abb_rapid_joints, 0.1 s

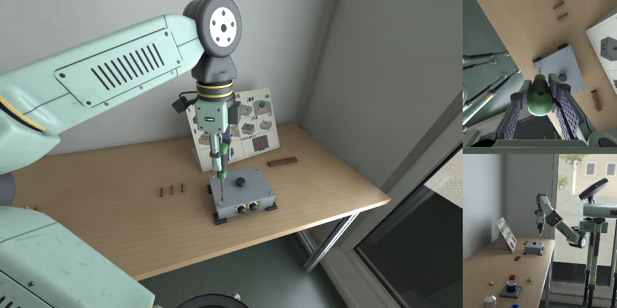R joints -58 121 53 113 46 106 -135, 539 -77 247, 0 0 -100, 89 -45 0, 31. Torso joints 598. Base. Head -16 37. Camera 240 -23 491, 77 -21 -61, -27 -96 0
MoveAbsJ [-57.9,120.7,53.1,112.6,45.8,106.1,-135.1], vmax, fine, tool0;
g_MoveTo 30.5;
Set_torso [597.5];
Set_base [0.0,0.0,0.0];
Set_head [-15.6,37.4];

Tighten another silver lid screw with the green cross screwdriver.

MoveAbsJ [-58.1,121.3,53.5,112.1,45.2,106.0,-138.8], vmax, fine, tool0;
g_MoveTo 0.0;
Set_base [0.0,-0.1,0.0];
Set_head [-15.5,37.4];
